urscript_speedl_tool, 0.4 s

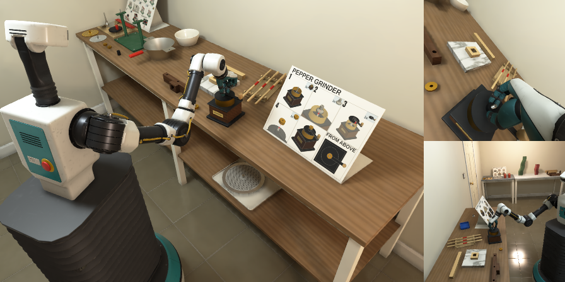R 3 773 1242, 0 100 0, 46 0 89, 15, tips 15 31 124, 24 62 125, 6 60 125, -10 40 63, -21 40 57. Base. Camera 909, -5 65 76, 100 7 0

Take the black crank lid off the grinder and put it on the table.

speedl(in_tool([-0.001, 0.000, -0.077, 0.00, 0.00, 0.00]), a=5)
rq_move(253)
set_thumb([0.000, 0.000, 0.000])
set_index([0.000, 0.000, 0.000])
set_middle([0.000, 0.000, 0.000])
set_ring([0.000, 0.000, -0.011])
set_little([0.000, 0.000, -0.007])
set_base([0.000, 0.000, 0.000])
